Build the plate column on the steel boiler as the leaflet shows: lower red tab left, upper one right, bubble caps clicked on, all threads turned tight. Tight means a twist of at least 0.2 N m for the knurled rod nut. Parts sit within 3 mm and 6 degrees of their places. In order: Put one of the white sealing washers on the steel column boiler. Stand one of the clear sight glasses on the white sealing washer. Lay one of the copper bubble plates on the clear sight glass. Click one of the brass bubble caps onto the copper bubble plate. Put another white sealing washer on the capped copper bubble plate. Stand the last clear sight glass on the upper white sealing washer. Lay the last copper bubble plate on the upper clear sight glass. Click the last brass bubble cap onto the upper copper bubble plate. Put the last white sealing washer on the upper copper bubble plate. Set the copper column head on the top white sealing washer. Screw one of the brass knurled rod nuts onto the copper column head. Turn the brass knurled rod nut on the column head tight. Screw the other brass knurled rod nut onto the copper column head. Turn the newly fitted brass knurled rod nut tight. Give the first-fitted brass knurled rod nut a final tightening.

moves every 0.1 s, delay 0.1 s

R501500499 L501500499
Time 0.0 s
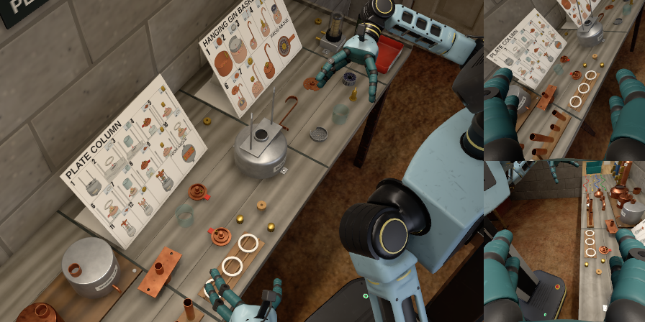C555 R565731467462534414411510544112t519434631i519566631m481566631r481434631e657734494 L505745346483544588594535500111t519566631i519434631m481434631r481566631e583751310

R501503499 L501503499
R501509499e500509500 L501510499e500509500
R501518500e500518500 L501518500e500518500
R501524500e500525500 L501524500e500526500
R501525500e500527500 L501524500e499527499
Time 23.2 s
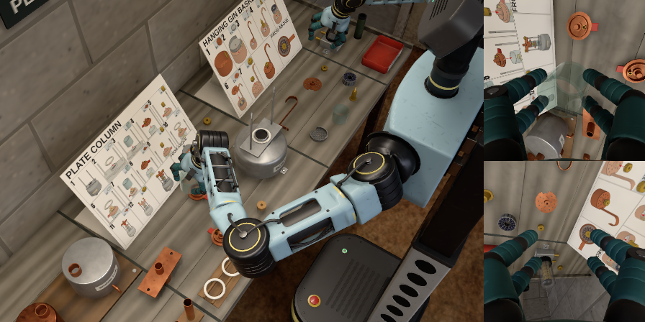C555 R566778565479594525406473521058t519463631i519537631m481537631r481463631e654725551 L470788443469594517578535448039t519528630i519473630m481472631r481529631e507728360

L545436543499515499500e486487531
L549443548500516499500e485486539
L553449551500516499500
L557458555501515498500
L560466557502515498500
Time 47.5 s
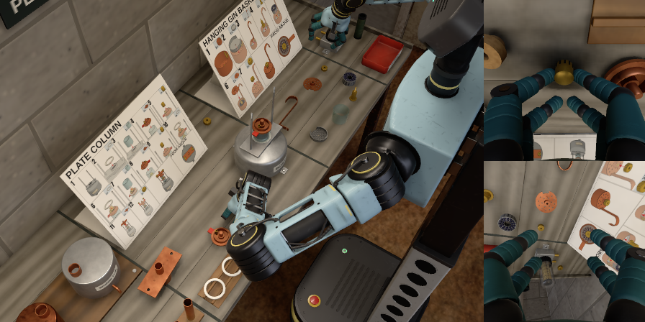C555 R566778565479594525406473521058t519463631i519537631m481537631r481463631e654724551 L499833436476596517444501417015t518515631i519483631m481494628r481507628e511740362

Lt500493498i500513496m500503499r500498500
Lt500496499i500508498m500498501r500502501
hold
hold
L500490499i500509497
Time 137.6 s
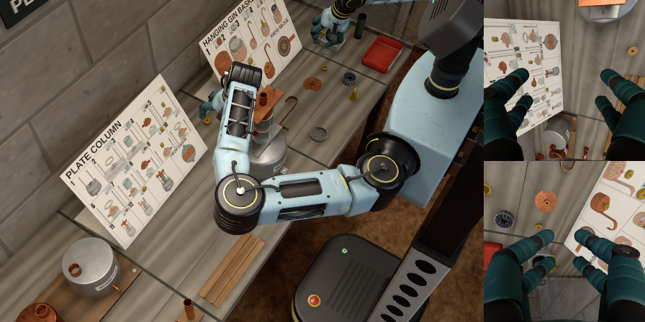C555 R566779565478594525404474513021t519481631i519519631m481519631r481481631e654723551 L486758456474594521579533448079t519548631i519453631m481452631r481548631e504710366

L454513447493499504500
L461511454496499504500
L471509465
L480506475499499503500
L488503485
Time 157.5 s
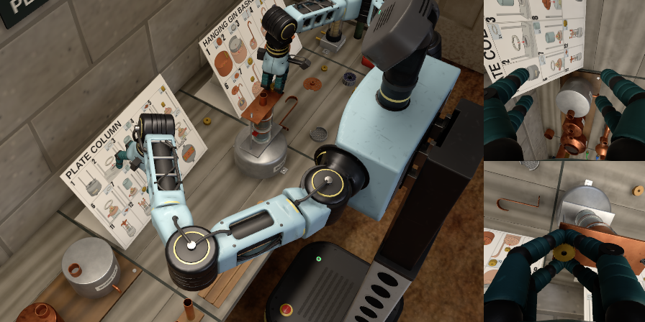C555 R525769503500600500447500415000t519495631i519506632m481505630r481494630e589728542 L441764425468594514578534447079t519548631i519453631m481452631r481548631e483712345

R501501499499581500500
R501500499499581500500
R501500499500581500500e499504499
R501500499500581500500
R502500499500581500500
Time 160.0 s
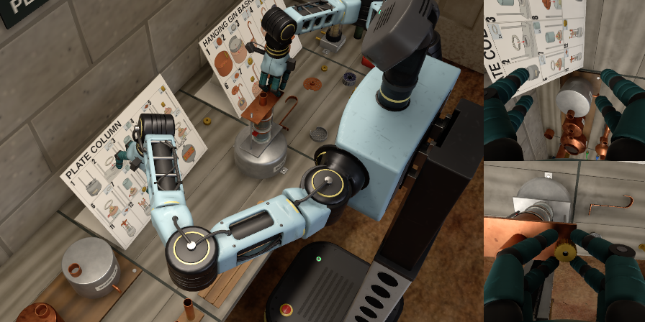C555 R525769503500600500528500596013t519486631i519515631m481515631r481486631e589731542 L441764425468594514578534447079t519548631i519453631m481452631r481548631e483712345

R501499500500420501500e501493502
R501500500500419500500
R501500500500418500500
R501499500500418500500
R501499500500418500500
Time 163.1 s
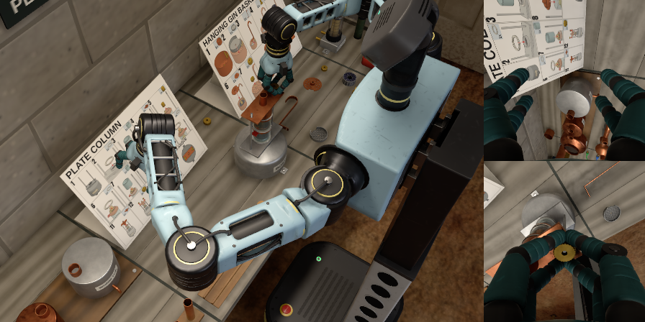C555 R525769503500600500593500537000t519495630i519507631m481506630r481494630e590723543 L441764426468594514578534447079t519548631i519453631m481452631r481548631e483712345

R501499499500567500500
R501499499500576500500t500508497i500488495m500489495r500511495
R501499499500580500500t500509496i500486494m500487494r500513494
R501499499500581500500t499510496i500485493m500486493r500514493
R501500499500582500500t499510495i500485492e500503500
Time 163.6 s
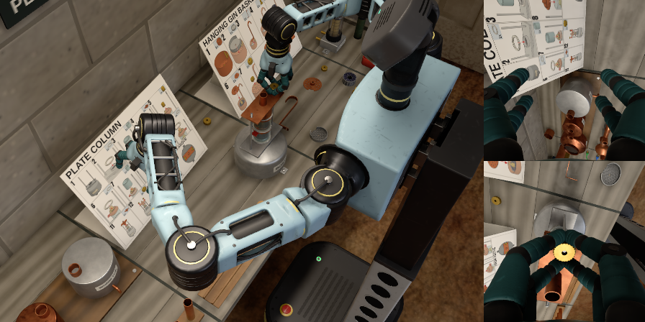C555 R525769503500600500586500449000t519495630i519507631m481506630r481494630e590724543 L441764426468594514578534447079t519548631i519453631m481452631r481548631e483712345

R501500499500582500500
R501500499500582500500m500485492
R501499499499581500500
R501499500499581500500e500501500
R501499500499582500500
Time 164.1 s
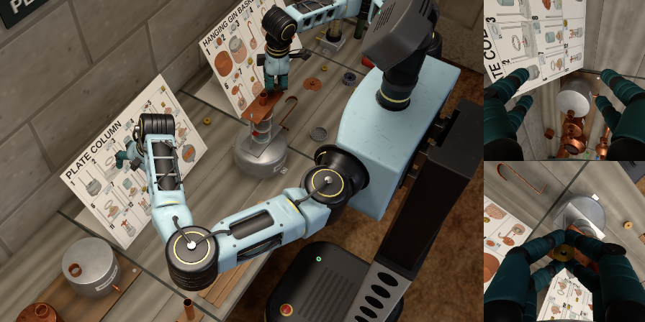C555 R525769503500600500492500400000t519495630i519506630m481506630r481495630e589726543 L441764425468594514578534447079t519548631i519453631m481452631r481548631e483712345

R501500500500582500500
R502500500500582500500
R502500500500582500500i500488494
R502499500499582500500
R502499500499582500500
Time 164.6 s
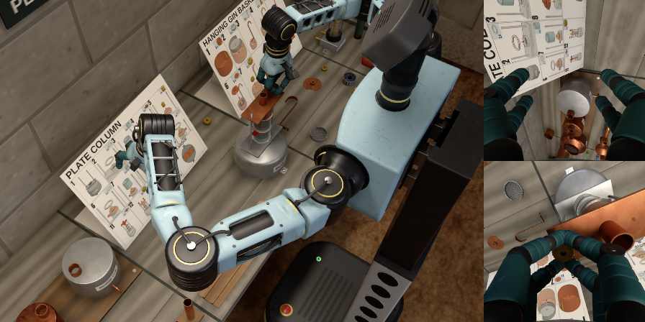C555 R525769503500600500407500464000t519497630i519504629m481506630r481495630e589727543 L441764425468594514578534447079t519548631i519453631m481452631r481548631e483712345

R502499499499581500500e499502499
R502500499500581500500
R502500499500581500500
R502500499500582500500
R502500499500582500500
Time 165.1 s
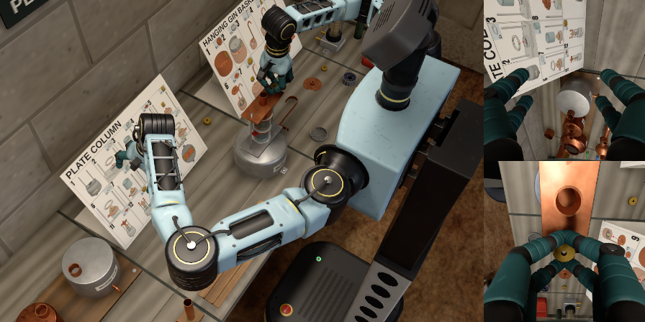C555 R525769503500600500426500568000t519497629i519504630m481506630r481495630e589729542 L441764426468594514578534447079t519548631i519453631m481452631r481548631e483712345

R501500499500582500500
R501500499500582500500e499504499
R501499500500582500500
R501499500500577500500m500488494
R501499500500557500500t500503498i500493496m500493496r500506496
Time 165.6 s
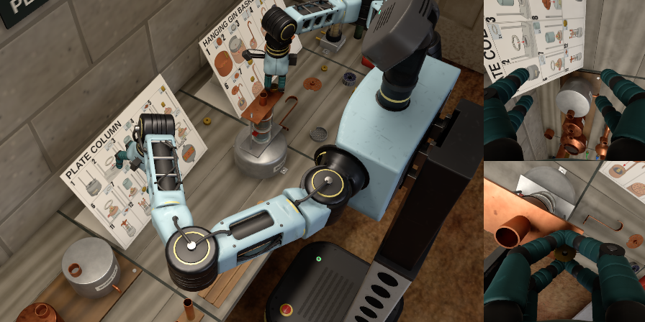C555 R525769503500600500529500596000t519497630i519504630m481504630r481497629e589731542 L441764425468594514578534447079t519548631i519453631m481452631r481548631e483712345

Rt500495501i500503500m500503500r500496500
Rt500489501i500510501m500509501r500489501
Rt500488502i500512503m500511502r500488503
Rt500490502i500512503m500511502r500488503
Rt500496501m500506501r500494502
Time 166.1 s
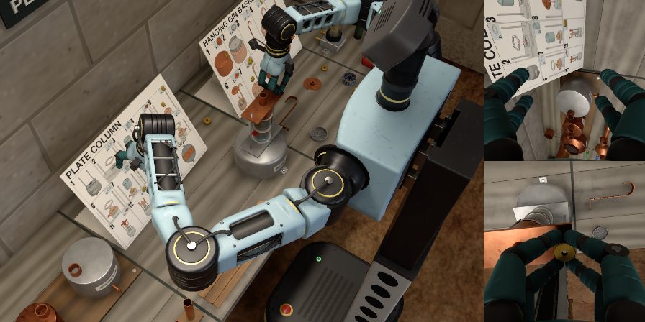C555 R525769503500600500563500578009t519487631i519512631m481512631r481488630e589732541 L441764425468594514578534447079t519548631i519453631m481452631r481548631e483712345

Rt500499500i500502500m500502500r500498500
Rt500501500m500499500r500501500
hold
Rt500501500i500499500
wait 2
R502500499500476500500
R502500499500451500500
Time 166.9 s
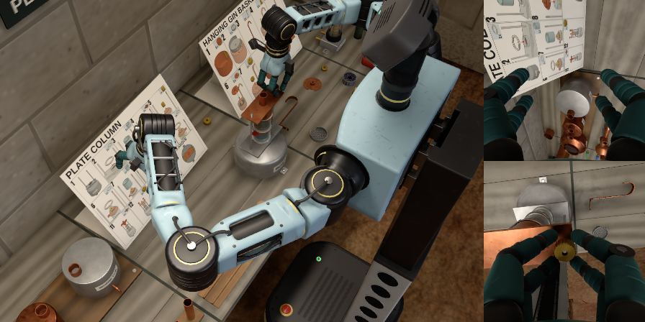C555 R525769503500600500562500578013t519485631i519515631m481514631r481485631e589731541 L441764425468594514578534447079t519548631i519453631m481452631r481548631e483712345

R501500500500431501500
R501499500500423501500e501493502
R501499500500420501500
R501499500501419500500
R501499500500419500500
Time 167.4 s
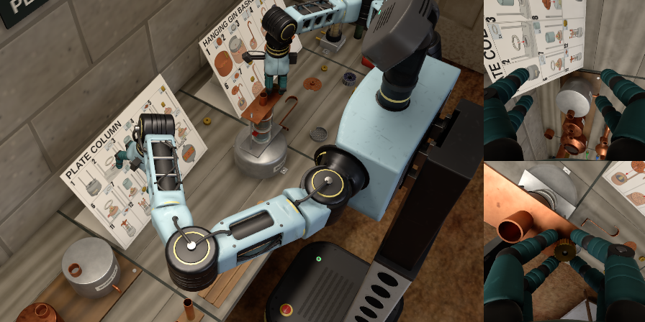C555 R525769503500600500474500597013t519485631i519515631m481514631r481485631e589729542 L441764425468594514578534447079t519548631i519453631m481452631r481548631e483712345

R501499500500418500500
R502500500500418500500e500495501
R502500500500418500500
R501500500500419500500
R501499500500419500500
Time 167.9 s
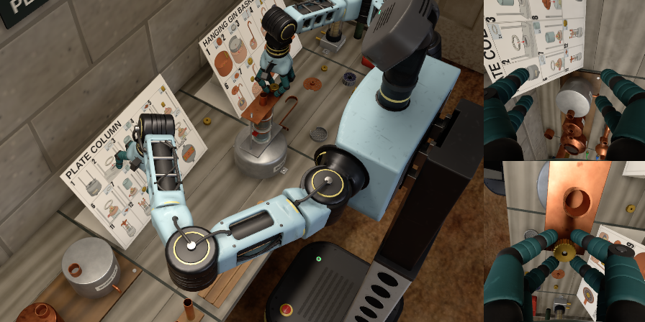C555 R525769503500600500405500530013t519485631i519515631m481514631r481485631e589728542 L441764425468594514578534447079t519548631i519453631m481452631r481548631e483712345

R501499500500419501500e500494501
R501499500500418501500
R501499500501418501500
R501499500501419500500
R501500499501419500500
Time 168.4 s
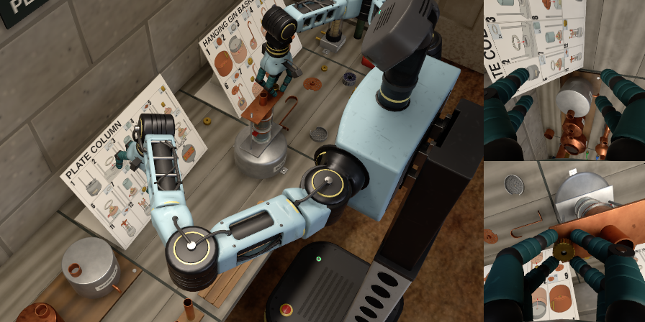C555 R525769503499600500440499420013t519485631i519515631m481514631r481485631e590726543 L441764425468594514578534447079t519548631i519453631m481452631r481548631e483712345

R501500499501419500500
R501500499500418500500e499494501
R502499500500418500500
R502499500500419500500
R502499500501419500500
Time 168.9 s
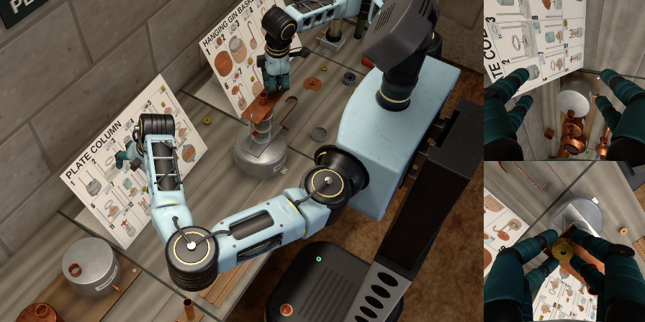C555 R525769503500600499545500411013t519485631i519515631m481514631r481485631e590724543 L441764425468594514578534447079t519548631i519453631m481452631r481548631e483712345

R501499500501419501500
R501499500501418501500t500506500i500494500m500495500r500506500
R501500500500418500500
R501500500500422500500t500506500i500494500m500495500r500506500e500494501
R501500500500443500500t500506500i500494500m500495500r500506500
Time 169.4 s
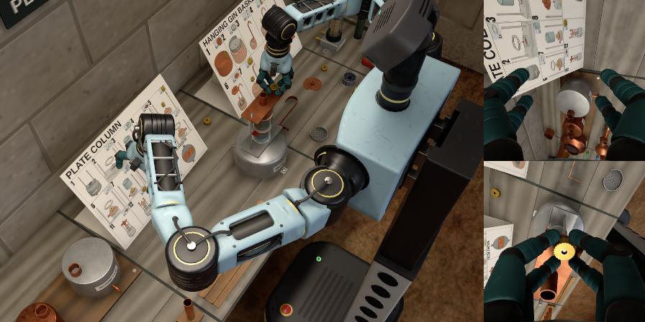C555 R525769503500600500600500501004t519490632i519510632m481511631r481490632e589724543 L441764425468594514578534447079t519548631i519453631m481452631r481548631e483712345

Ri500494500m500495500r500506500
Rt500501499i500498499m500499499r500502499
Rt500506497i500491496m500492497r500509496
Rt500510495i500485493m500487494r500514493
Rt500511495i500483492m500484493r500516492
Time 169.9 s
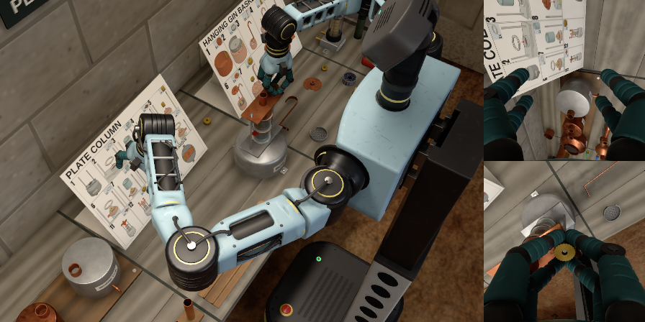C555 R525769503500600500592500539000t519495631i519507631m481507631r481494631e590722543 L441764425468594514578534447079t519548631i519453631m481452631r481548631e483712345

R502499499500504500500t500508497i500486494m500488495r500513494
R502499499500524500500
R501499499500548500500i500487494
R501499499500567500500r500512494
R501499499500577500500t500510496i500486493m500487494r500514494
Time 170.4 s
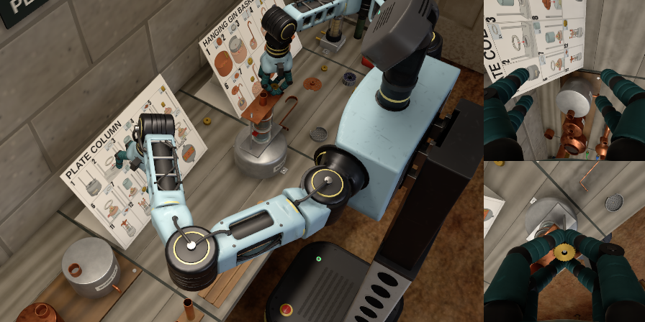C555 R525769503500600500600500500000t519495631i519506632m481506631r481495631e590723543 L441764426468594514578534447079t519548631i519453631m481452631r481548631e483712345

R501499499500580500500t500511495i500484492m500485493r500515493
R501500499500581500500i500482490m500484491r500517491
R501500499500581500500i500483492m500485493r500516492e500502500
R501500499500582500500
R501499499499582500500i500483491m500485492
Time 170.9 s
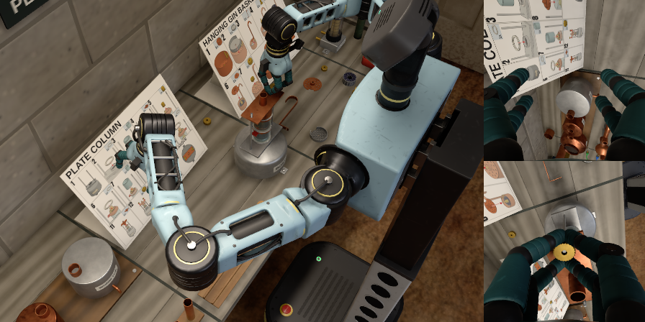C555 R525769503500600500545500411000t519495631i519506632m481506631r481495631e590724543 L441764426468594514578534447079t519548631i519453631m481452631r481548631e483712345

R501499499499582500500i500484492m500485493r500515492
R501500499499581500500t499510495
R501500499500581500500
R501500499500582500500e500502500
R501500499500582500500
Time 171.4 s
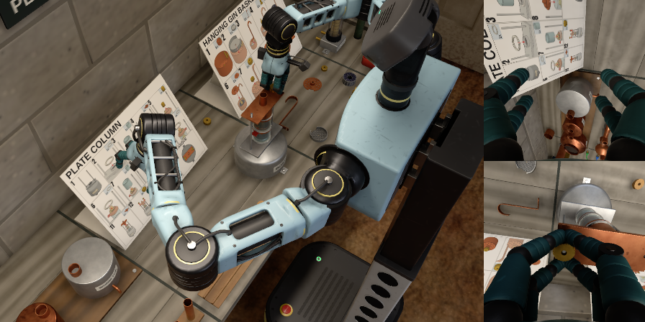C555 R525769503500600500440500420000t519495631i519506632m481506631r481495631e589726543 L441764426468594514578534447079t519548631i519453631m481452631r481548631e483712345

R501499499499582500500
R501499499499581500500
R501500499499581500500
R501500499500582500500e499503499
R501500499500582500500
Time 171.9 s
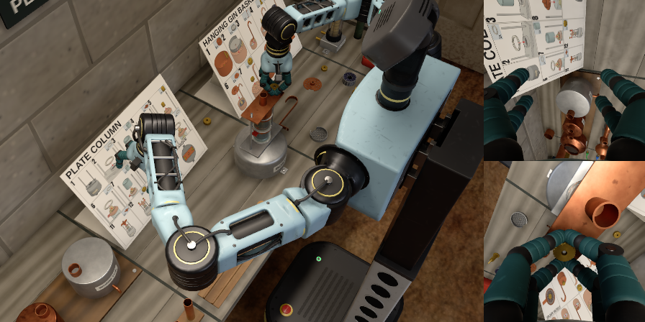C555 R525769503500600500402500519000t519495631i519506632m481506631r481495631e589728542 L441764426468594514578534447079t519548631i519453631m481452631r481548631e483712345

R501500499500582500500
R501500499500581500500m500485492
R501499499500581500500
R501499499500581500500e500503500
R501500499500582500500
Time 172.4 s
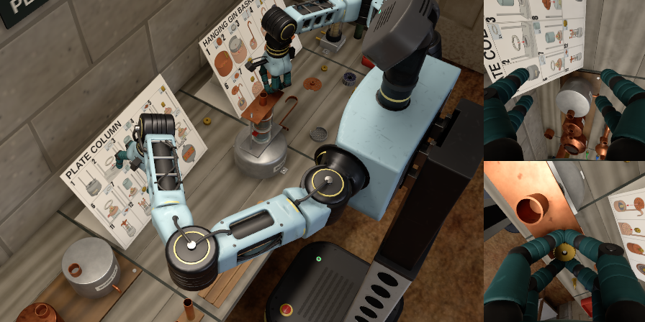C555 R525769503500600500473500596000t519495631i519506632m481506631r481495631e589730542 L441764425468594514578534447079t519548631i519453631m481452631r481548631e483712345

R501500499500582501500t500511495
R501500499500578500500t500510495
R501499499500557500500t500506497i500489494m500490495r500509495
R501500500500533500500t500497499i500500498m500500498r500499498
Rt500491500i500507499m500507500r500491500
